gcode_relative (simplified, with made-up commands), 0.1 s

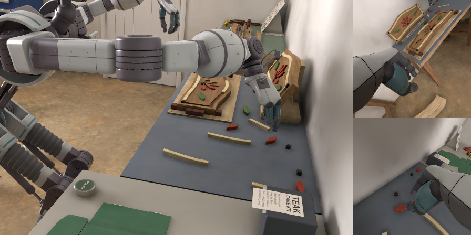R 930 -166 84, 25 8 -97, 25 -97 -2, 12, tips 22 35 153, 23 80 155, 9 54 93. L 454 682 176, 0 0 -100, -86 51 0, 19, tips 21 -38 154, 34 -77 155, 9 -77 155. Camera 721 -1272 609, -9 89 -44, 99 13 6

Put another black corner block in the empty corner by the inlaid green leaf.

T1 G91 G1 X9.0 Y-23.7 Z0.5 A0.5 B-0.8 C-3.8 S11.9
T2 G91 G1 X-0.1 Y0.0 Z0.0 A0.0 B0.0 C0.0 S19.0
